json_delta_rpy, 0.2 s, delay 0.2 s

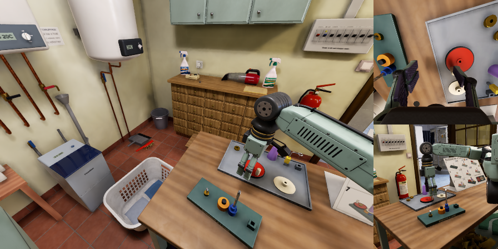R 644 7 933, -2 0 -100, 96 -27 -2, 79. Base. Camera 234 43 1354, 72 40 -57, 49 -87 0

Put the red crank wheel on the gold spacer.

{"arm": {"position": {"x": 20.5, "y": -6.7, "z": -16.1}, "rotation": {"roll": 0.1, "pitch": -0.1, "yaw": 3.4}, "grip": 0.90}}
